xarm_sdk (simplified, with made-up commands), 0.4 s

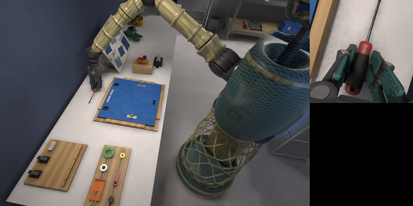R 627 -759 28, 22 22 -95, 71 -70 0, 32. Base. Camera 828 136 873, -41 -49 -77, -81 59 5
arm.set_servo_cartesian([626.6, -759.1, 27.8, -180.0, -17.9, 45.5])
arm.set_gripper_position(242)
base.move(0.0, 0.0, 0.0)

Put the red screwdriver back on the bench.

arm.set_servo_cartesian([626.7, -763.0, 24.4, -179.9, -18.0, 45.5])
arm.set_gripper_position(370)
base.move(-0.1, -0.1, 0.0)
